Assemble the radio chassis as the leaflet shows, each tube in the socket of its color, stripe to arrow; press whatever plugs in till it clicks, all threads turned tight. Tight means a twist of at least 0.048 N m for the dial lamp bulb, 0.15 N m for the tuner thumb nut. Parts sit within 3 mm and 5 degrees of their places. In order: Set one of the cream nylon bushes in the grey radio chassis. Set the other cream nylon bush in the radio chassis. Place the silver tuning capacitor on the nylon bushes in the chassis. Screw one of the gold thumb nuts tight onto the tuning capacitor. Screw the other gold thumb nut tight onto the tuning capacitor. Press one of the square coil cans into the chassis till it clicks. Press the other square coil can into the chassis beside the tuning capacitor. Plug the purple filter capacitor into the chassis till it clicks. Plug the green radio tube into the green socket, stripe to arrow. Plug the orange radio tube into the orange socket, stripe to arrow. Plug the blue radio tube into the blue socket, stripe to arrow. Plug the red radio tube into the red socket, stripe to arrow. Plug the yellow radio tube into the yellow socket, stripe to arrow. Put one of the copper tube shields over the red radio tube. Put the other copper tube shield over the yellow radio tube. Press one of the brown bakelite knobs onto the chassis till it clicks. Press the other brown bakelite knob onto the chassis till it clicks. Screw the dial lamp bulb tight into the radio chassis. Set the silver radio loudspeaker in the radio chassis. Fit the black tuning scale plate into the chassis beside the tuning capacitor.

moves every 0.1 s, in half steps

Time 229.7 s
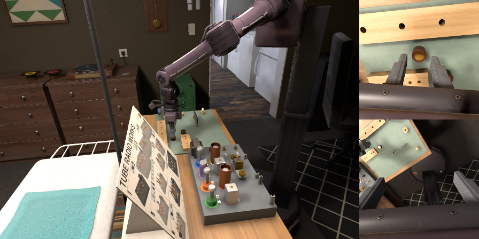C527 R516509559500600500538500593110e586445594 L483641482500600500507500600037e533528446

L503502500
L501514502
L503526500
L503524500
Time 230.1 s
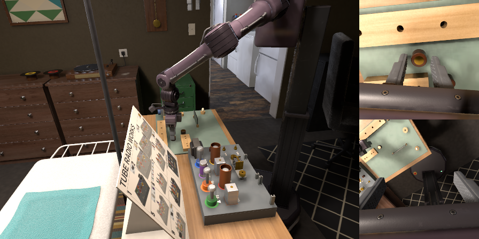C527 R515509559500600500538500593110e586445594 L483645482500600500507500600037e532530447

L503518500500500500463
L503508500
hold
hold
hold
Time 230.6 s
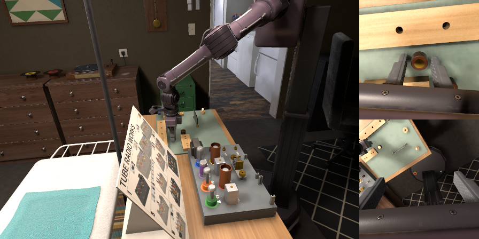C527 R515509559500600500538500593110e586445594 L483647482500600500507500600037e532531448

hold
L503498500
hold
L503494500
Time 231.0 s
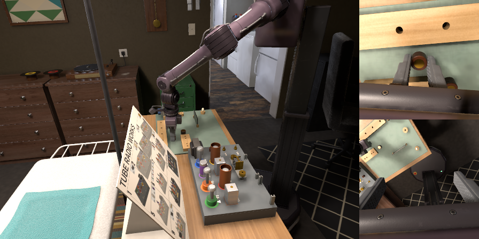C527 R515509559500600500538500593110e586445594 L483647482500600500507500600024e532531448

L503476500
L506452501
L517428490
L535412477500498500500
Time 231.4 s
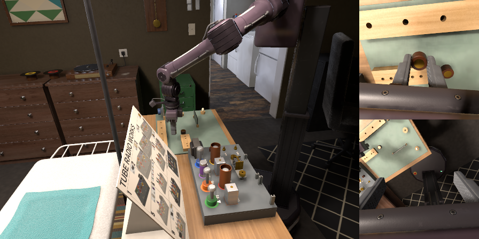C527 R515510559500600500538500593110e586445594 L485635480500600500507500600024e534527443

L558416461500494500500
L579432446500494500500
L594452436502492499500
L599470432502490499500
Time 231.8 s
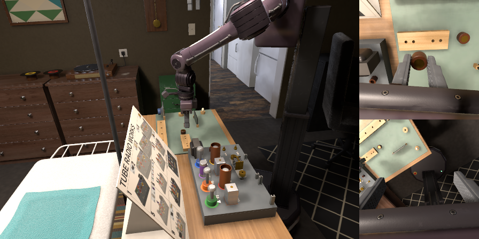C527 R516509559500600500538500593110e586445594 L503621468500600500501500600025e549514429

L601482431500490500500
L602490433500490500500
L602498433500490500500e574446477
L599506432500490500500e570452485
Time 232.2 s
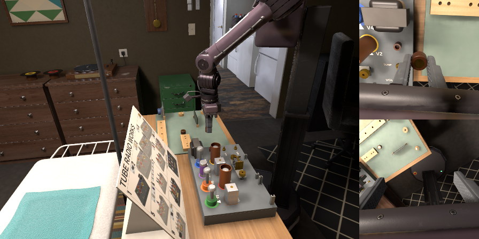C527 R515509559500600500538500593110e586445594 L525620452499600500493500600024e566500421

L586520441502492499500
L571536452500494497500
L544542471
L517540490498500501500
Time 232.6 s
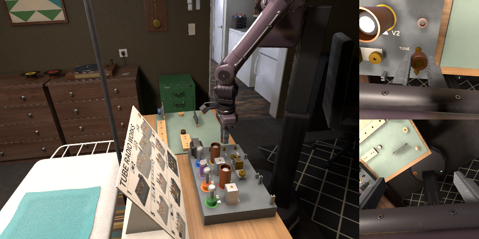C527 R516509559500600500538500593110e586446594 L537628443501600500490500599024e572495420

L504526499
L503510500
hold
hold
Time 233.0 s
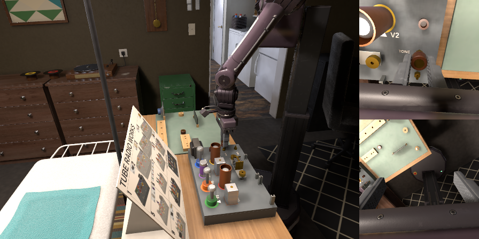C527 R515509559500600500538500593110e586446594 L537631443500600500490500599024e570497420

hold
hold
L501500502
hold
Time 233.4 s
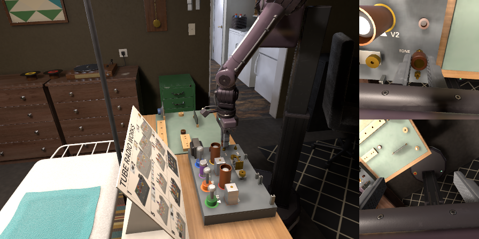C527 R515509559500600500538500593110e586446594 L537631443500600500490500599024e570497420

L501502502
L504506502
L504510502
L503510500
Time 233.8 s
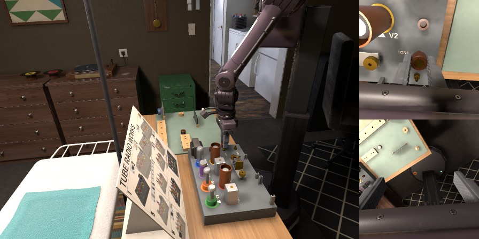C527 R515509559500600500538500593110e586446594 L537633443500600500490500599024e569498421

L503508500
hold
hold
hold
L503504500
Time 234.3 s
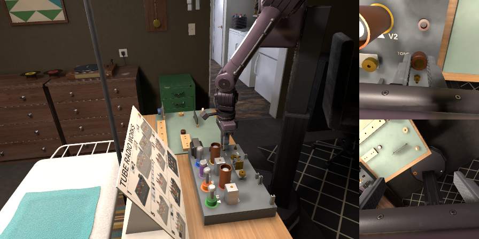C527 R515509559500600500538500593110e586446594 L537634443500600500490500599024e568499421

L503512500
L501516502
L501516502
L501522502
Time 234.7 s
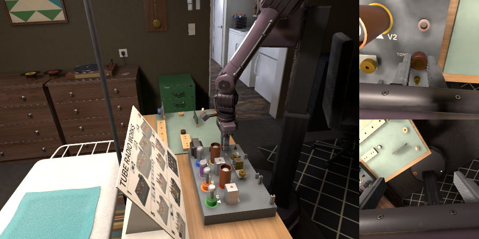C527 R516509560500600500538500593110e586446594 L537635443500600499490501599024e566500421

L501526502
hold
L503522500
L503512500
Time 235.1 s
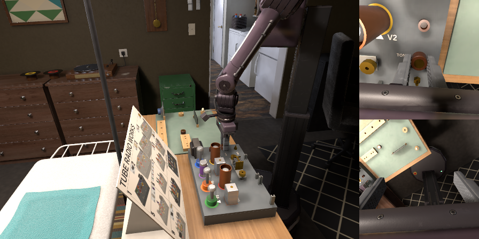C527 R516510560500600500538500593110e585446593 L537636443500600499490501599024e566500421

L503504500
L503498500
L503496500
hold
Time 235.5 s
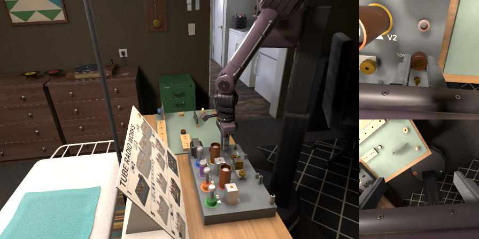C527 R515510559500600500538500593110e586446593 L537636443500600500490500600024e567500421

hold
hold
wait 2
L501498502
L501500502500500500512
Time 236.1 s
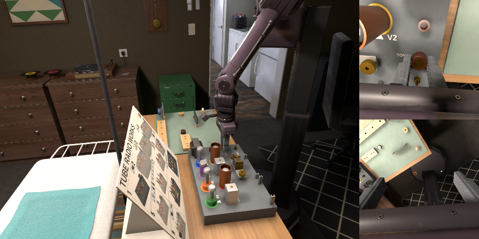C527 R515509559500600500538500593110e586446594 L537636443500600500490500600024e567500421

hold
hold
hold
L503496500
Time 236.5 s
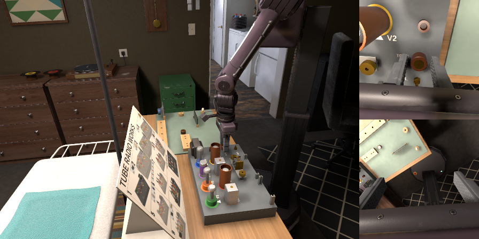C527 R515509559500600500538500593110e586446594 L537636443500600500490500600036e566500421

L506478501
L502460503
L492456516500504500500
L479462532500512500500
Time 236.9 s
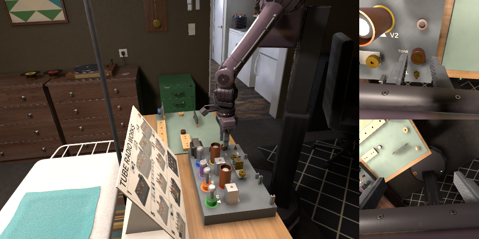C527 R515509559500600500538500593110e586446594 L536629444500600500491500600036e570496420

L459478556500526500500
L441494579500540500500
L431508589500552500500
L428516593500558500500
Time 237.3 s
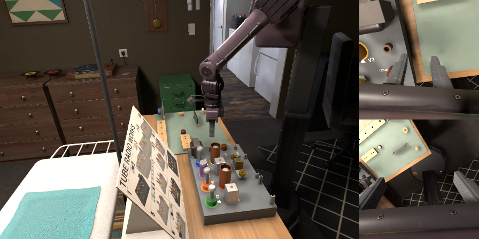C527 R515509559500600500538500593110e586446594 L524627460500600500520500598036e561504422

L430520594500562500500
L430520594500562500500e419564548
L432518595500560500500
L431518593500554503500
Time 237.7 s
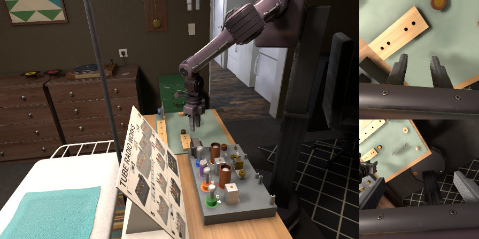C527 R515509559500600500538500593110e586445594 L508632481501600500562500578036e544519433

L440524582501544502500
L450526568500534500500
L469530542500518500500
L488530518501506502500
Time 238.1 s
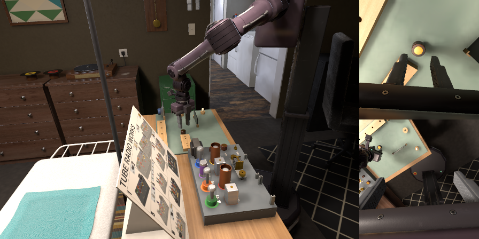C527 R515510559500600500538500593110e586445594 L496638495501600500580499559036e533527445

L501518504500502503500
hold
hold
hold
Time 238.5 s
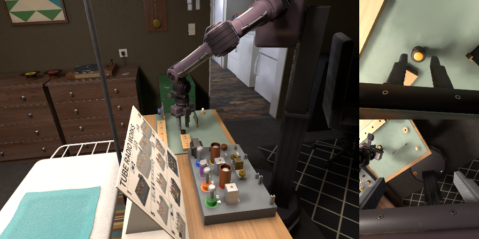C527 R516509559500600500538500593110e586445594 L496641496500600500581500559036e532529446

L500514500
L500528500
L503526500
L503518500500500500464
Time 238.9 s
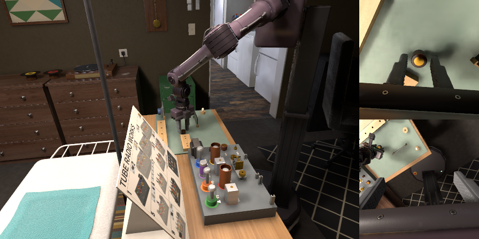C527 R515509559500600500538500593110e586445594 L496645496500600500581500559036e532531448

hold
hold
L501498502
hold
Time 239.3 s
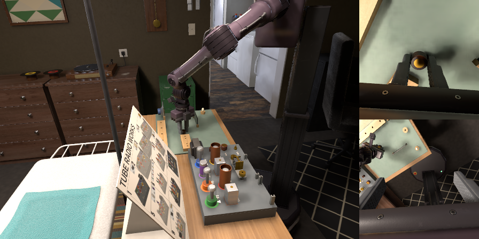C527 R515509559500600500538500593110e586445594 L496647496500600500581500559025e532532449

hold
L503496500
L509480496500498500500
L518460487500494500500
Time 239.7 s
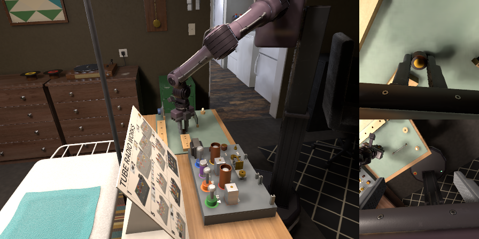C527 R515510559500600500538500593110e586445594 L496645495500600500581500559025e532531447

L537448466500484500500
L559446445500474500500
L578454430500464500500
L586464424500454500500
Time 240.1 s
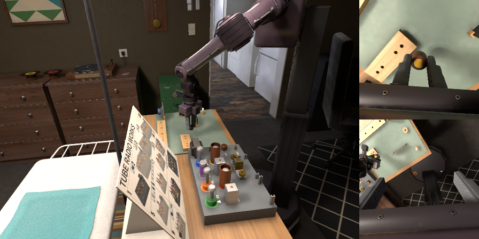C527 R515509559500600500538500593110e586445594 L508634484500600500568500573025e542521434

L586474421500448500500
L586478421500444500500
L588480420502444499500
L590482419502444499500
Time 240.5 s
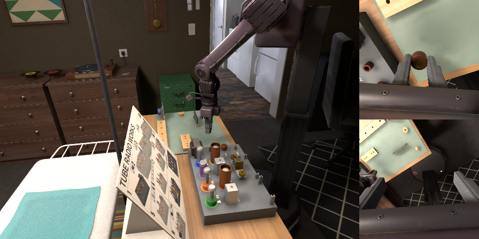C527 R515509559500600500538500593110e586446594 L524630469500600500537500593025e558507423

L588482420500448500500e569436480
L586484421500454500500e571442486
L575492432500462500500
L561502447500474500500
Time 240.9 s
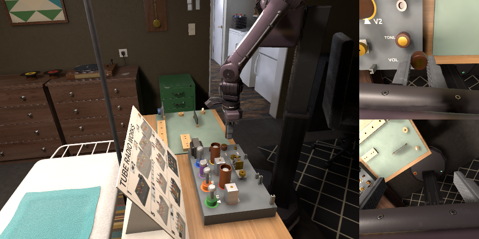C527 R516509559500600500538500593110e586445594 L544627449500600500497500600025e573493420

L538514468500486500500
L517522486499494498500
L505518497
L503510500
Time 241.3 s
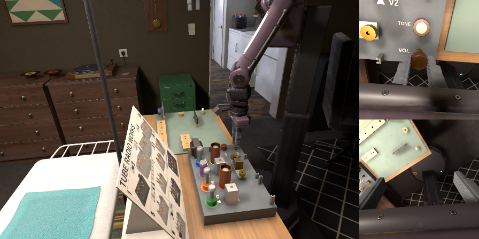C527 R515510559500600500538500593110e585446594 L549630445501600500490500599025e573493420

hold
hold
hold
hold
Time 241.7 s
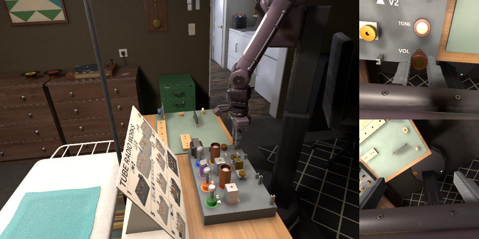C527 R515509559500600500538500593110e586445594 L550631445501600500490500599025e573493420

L501504502
L501510502
L503512500
L503510500
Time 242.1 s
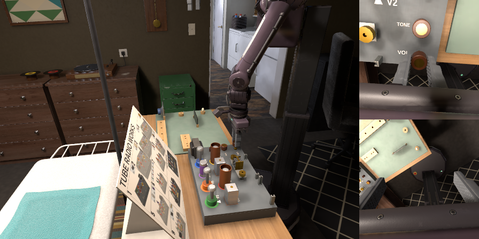C527 R515510559500600500538500593110e585445594 L549633445501600500490500599025e571495420

hold
L503500500
hold
hold
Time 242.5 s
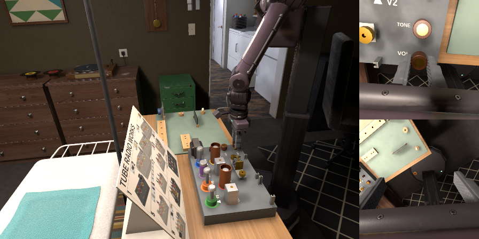C527 R515509559500600500538500593110e586445594 L550634444501600500490500599025e571495420

L503506500
L503512500
L503516500
L503516500
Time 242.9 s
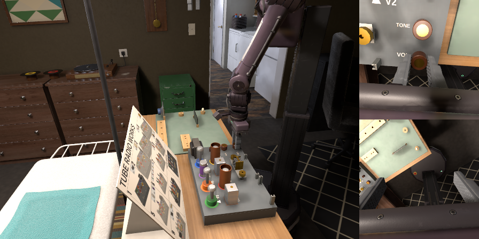C527 R516509559500600500538500593110e585445594 L550635445500600500490500599025e569497420

L503522500
L503524500500500500500
hold
L503522500
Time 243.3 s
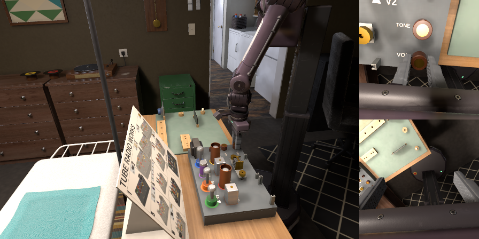C527 R516510560500600500538500593110e585446594 L550635445499600499489500599025e569497420

L503512500
L503502500
L503498500
L503496500
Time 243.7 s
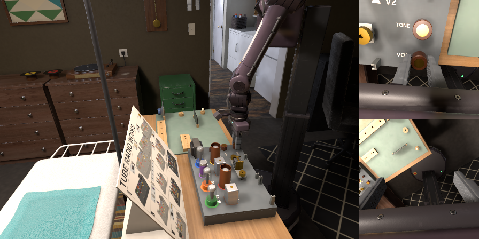C527 R515510559500600500538500593110e585446593 L550635445500600500490500599025e569497420

hold
hold
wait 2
L501498502
L501500502500500500511
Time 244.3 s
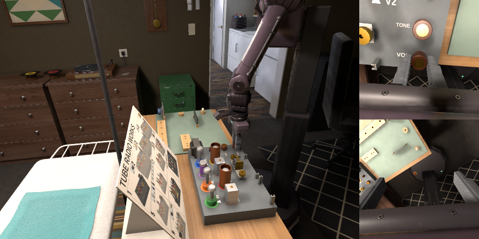C527 R515509559500600500538500593110e586445594 L550636445500600499490501599025e569497420

hold
hold
hold
hold
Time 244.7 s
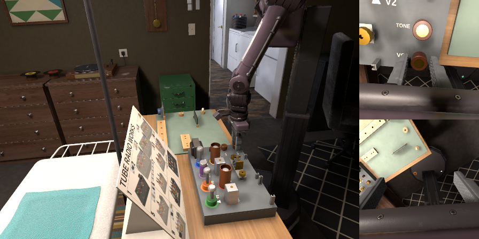C527 R515509559500600500538500593110e585445594 L549636445500600499490501599036e569497421

hold
L504494502501500502489
L506478501
L505460504500500500500
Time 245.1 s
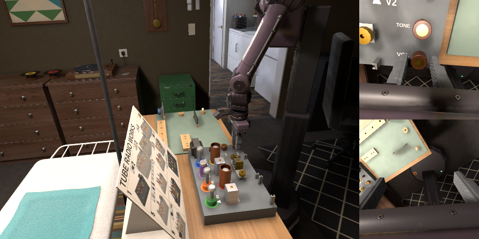C527 R515509559500600500538500593110e586445594 L550634445500600500490500599036e571495420

L498458518500502500500
L492468540500504500500
L487486571500508500500
L479498598500510500500
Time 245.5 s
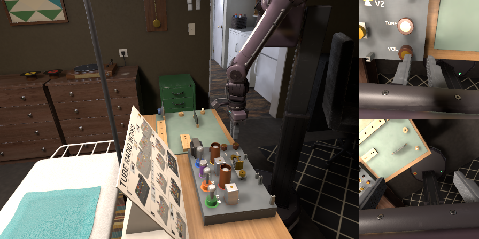C527 R516509559500600500538500593110e586445594 L548627453500600500493500600025e572494420

L475504613500514500500
L474504619500516500500
L477504622500518500500
L477502622500520500500
